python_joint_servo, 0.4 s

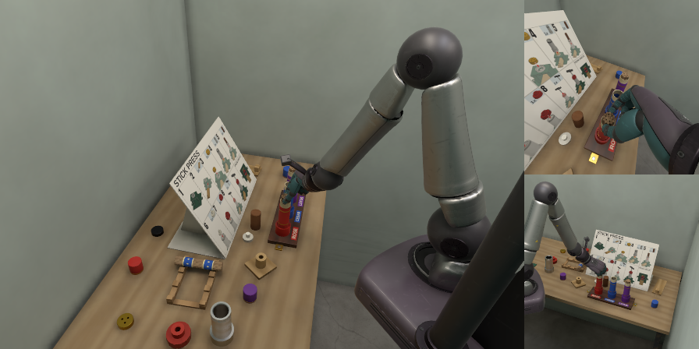R joints -27 26 -5 129 58 -25 9, 495 122 168, 28 32 -91, 77 -64 1, 14, tips 14 27 125, 15 67 126, 7 44 67, -10 42 59, -22 40 53. Torso joints 716. Base. Camera -173 602 834, 70 -41 -58, -48 -88 4
arm.servo_j([-0.478, 0.457, -0.092, 2.248, 1.006, -0.430, 0.153])
arm.gripper.move(0.014)
arm.move_thumb(0.014, 0.027, 0.125)
arm.move_index(0.015, 0.067, 0.126)
arm.move_middle(0.007, 0.044, 0.067)
arm.move_ring(-0.010, 0.042, 0.059)
arm.move_little(-0.022, 0.040, 0.053)
torso.move(0.716)
base.move(0.000, 0.000, 0.000)

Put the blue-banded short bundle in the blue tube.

arm.servo_j([-0.586, 0.508, -0.002, 2.240, 1.068, -0.554, 0.269])
arm.gripper.move(0.028)
arm.move_thumb(0.015, 0.017, 0.125)
arm.move_index(0.015, 0.077, 0.126)
arm.move_middle(0.007, 0.044, 0.071)
arm.move_ring(-0.010, 0.042, 0.063)
arm.move_little(-0.022, 0.040, 0.056)
